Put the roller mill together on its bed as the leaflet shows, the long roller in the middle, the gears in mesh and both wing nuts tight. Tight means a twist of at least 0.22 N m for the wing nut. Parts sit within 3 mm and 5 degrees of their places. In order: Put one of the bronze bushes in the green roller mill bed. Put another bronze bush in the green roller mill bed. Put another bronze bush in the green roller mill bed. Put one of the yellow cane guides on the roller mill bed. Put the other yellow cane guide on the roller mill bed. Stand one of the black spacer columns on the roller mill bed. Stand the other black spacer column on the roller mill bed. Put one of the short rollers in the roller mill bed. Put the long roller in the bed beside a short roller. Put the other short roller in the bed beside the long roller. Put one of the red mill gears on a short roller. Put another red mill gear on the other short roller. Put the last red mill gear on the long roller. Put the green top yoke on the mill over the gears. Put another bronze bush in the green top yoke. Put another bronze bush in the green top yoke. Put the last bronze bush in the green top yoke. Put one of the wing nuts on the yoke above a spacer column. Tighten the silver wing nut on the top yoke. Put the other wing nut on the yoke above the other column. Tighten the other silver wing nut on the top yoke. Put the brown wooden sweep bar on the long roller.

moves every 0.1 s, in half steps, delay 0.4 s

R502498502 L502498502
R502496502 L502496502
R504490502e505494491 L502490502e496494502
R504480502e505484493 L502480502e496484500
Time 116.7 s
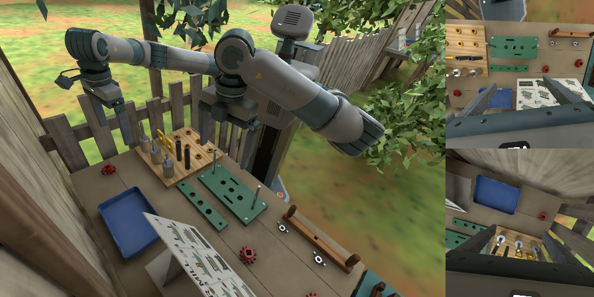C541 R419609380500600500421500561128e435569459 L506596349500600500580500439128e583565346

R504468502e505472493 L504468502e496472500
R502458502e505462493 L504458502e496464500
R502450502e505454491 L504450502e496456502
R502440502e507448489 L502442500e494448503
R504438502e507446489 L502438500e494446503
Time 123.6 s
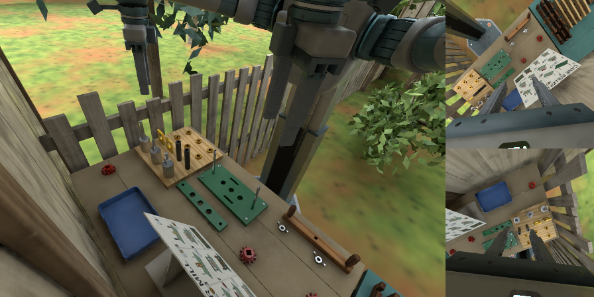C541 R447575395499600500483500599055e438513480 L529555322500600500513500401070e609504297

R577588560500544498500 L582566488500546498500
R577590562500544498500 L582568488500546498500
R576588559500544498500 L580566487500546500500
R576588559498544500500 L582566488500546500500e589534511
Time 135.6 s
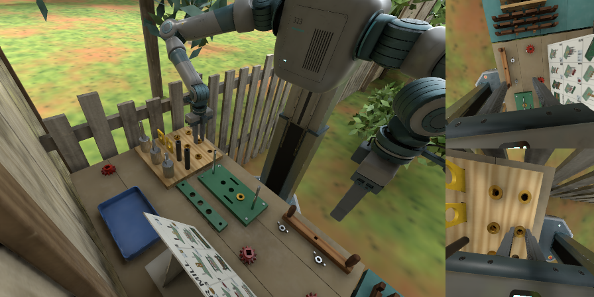C541 R482669450500600500574499567030e446562516 L577599313500600500426500432070e662530300

R534446466e487492460
R564464435e486518412
R585482409e493544374
R590490400e502554361
R589494398e513554359
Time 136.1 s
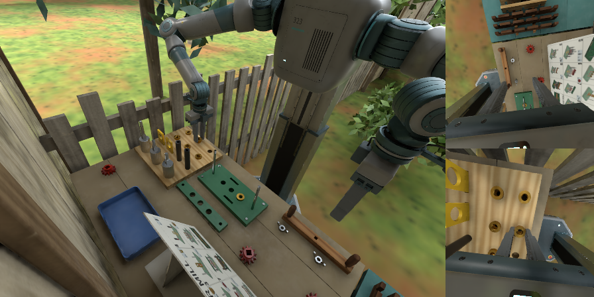C541 R482665449500600500574500567030e445560516 L577599313500600500426500432070e662530300

R583494395e519546359
R577494392498500498500e527536360
R574494388e534530363
R564494383e540524368
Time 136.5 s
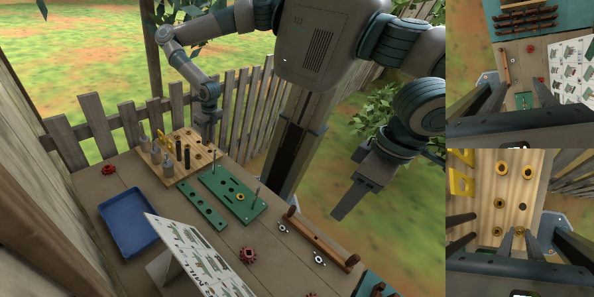C541 R495660435500600501574500567030e444566497 L577599313500600500426500432070e662530300

R557494378e545518372
R547494377e546510381
R539494376
R533496379
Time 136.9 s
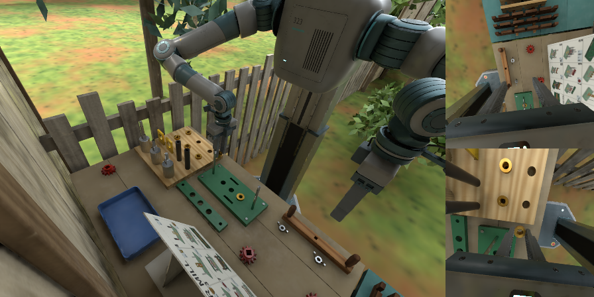C541 R511659413500600501574499567030e450575465 L578599313500600500426500432070e662530300

R529502389
R519516424
R509528461
R503524490
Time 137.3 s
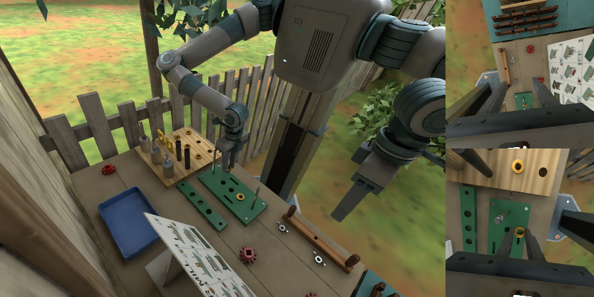C541 R519659390501600501574499567030e459576444 L578599313500600500426500432070e662530300

hold
R500502502
hold
hold
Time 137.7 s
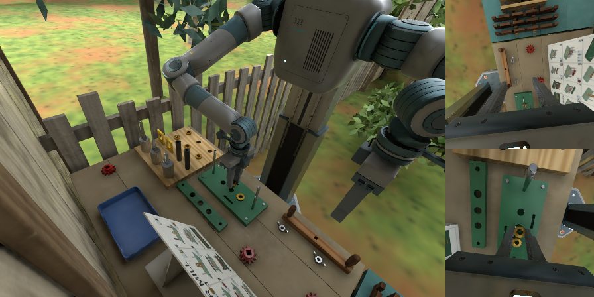C541 R522662377501600501574499567030e464578437 L578599313500600500426500432070e661530300

hold
R500502502500500502500
R500508502
R500512502
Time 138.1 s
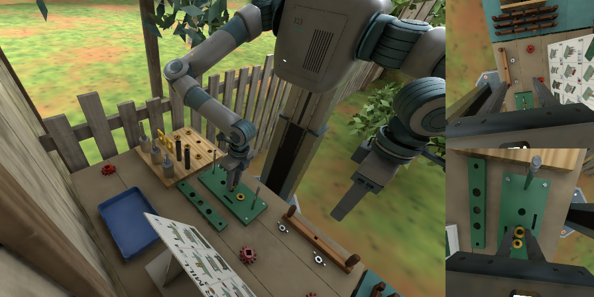C541 R522663376501600500574499567030e465578437 L578599313500600500426500432070e662530300

R500512502
R500510504
R500510504
R500512504
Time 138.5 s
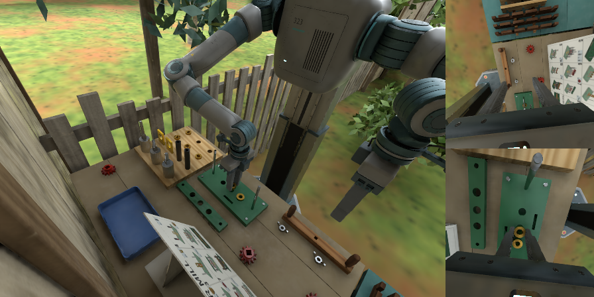C541 R522664376500600500574500567030e465579437 L578599313500600500426500432070e662530300

R502512502
R502512502
R502512502
R500508502
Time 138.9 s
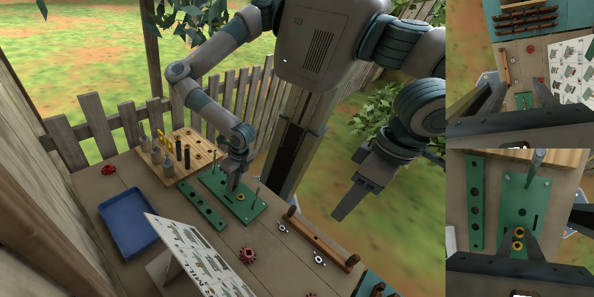C541 R522667376500600500574500567030e466580437 L578599313500600500426500432070e662530300

hold
R500500502
hold
hold
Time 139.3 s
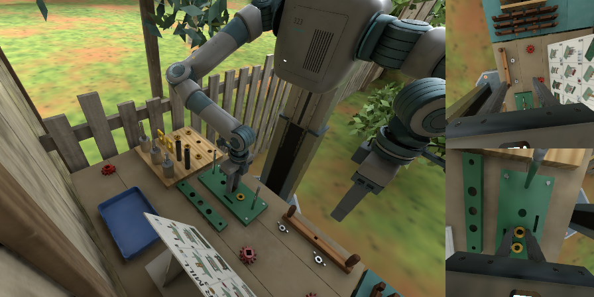C541 R522669376500600500574500567030e466581437 L578599313500600500426500432070e662530300

R500500502500500500515
hold
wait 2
R502492504498500500510
R499470508
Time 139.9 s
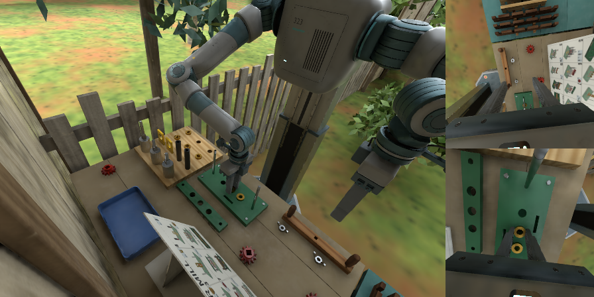C541 R522670376500600500574500567045e467582437 L578599313500600500426500432070e662530300

R497450522
R491454559
R486472601
R479486626
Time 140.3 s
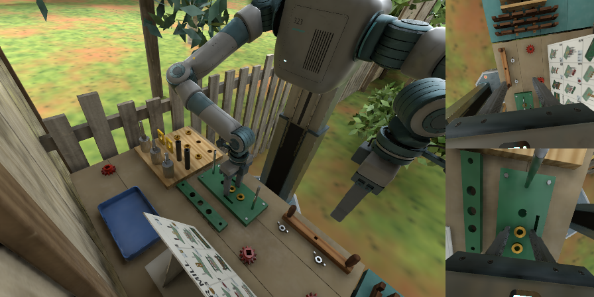C541 R522670376500600500574500567055e466582437 L578599313500600500426500432070e662530300

R478492634
R474494634e456490599
R470494631
R463492628
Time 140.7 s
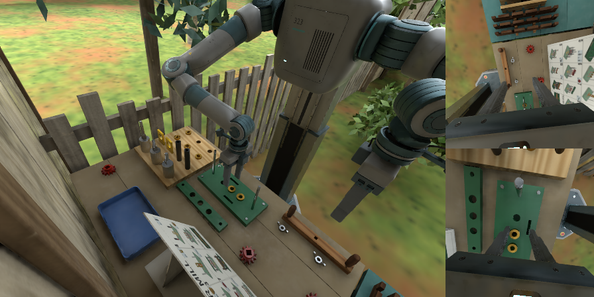C541 R521662385500600499574500568055e461579444 L578599313500600501426500432070e662530300

R455492626
R445492622
R437494619e470454633
R428494612
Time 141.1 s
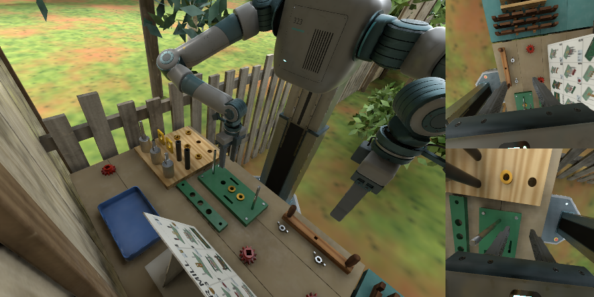C541 R515661412500600499574501567055e450577468 L578599313500600500426500432070e662530300

R419492605
R408492596
R403492589
R396492582e508426620
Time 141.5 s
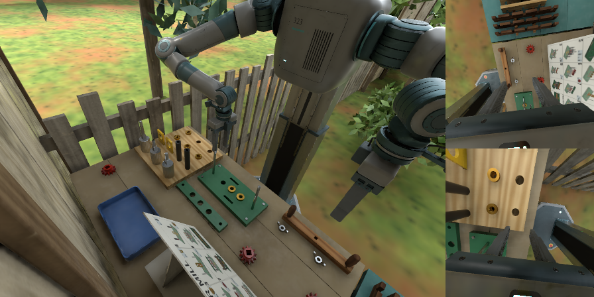C541 R507660431500600499574500568055e446572487 L578599313500600501426500432070e662530300

R394492578e513426608
R394494576
R403498571
R429512554
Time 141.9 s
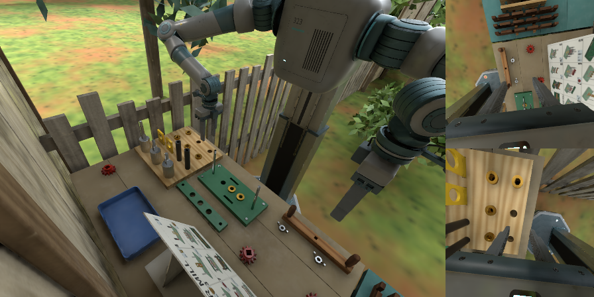C541 R489659451500600499574500568055e445557519 L577599313500600500426500432070e662530300

R458522531
R482520514
hold
hold
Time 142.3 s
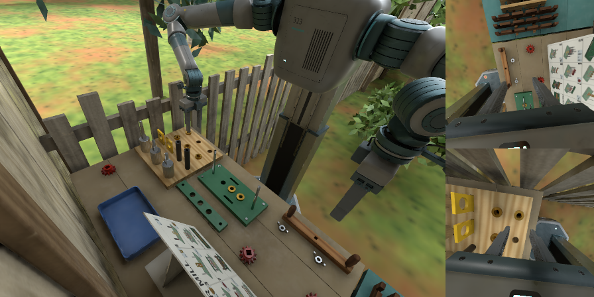C541 R472658463500600500574500568055e448548533 L577599313500600500426500432070e662530300

hold
hold
hold
R502500500
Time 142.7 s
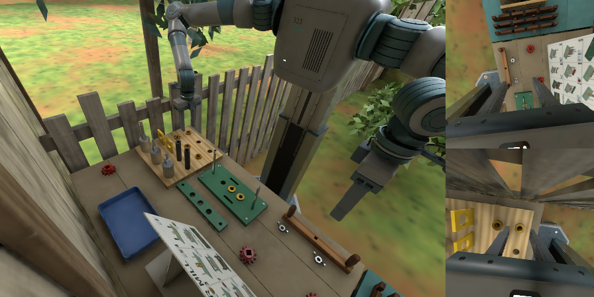C541 R466661467500600500574500567055e450548536 L577599313500600500426500432070e661530300

hold
hold
R502498500
hold
